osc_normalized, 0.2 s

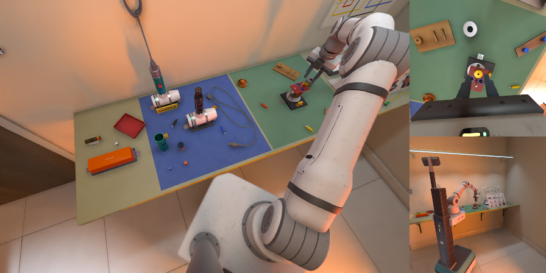R 756 28 140, 0 1 -100, -37 -93 -1, 30. Base. Head 28 63. Camera -20 180 739, 40 21 -89, 47 -88 0

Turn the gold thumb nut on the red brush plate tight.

[0.002, 0.002, 0.003, 0.002, 0.000, 0.621, 0.46, 0.000, 0.000, 0.000, 0.000, 0.000]
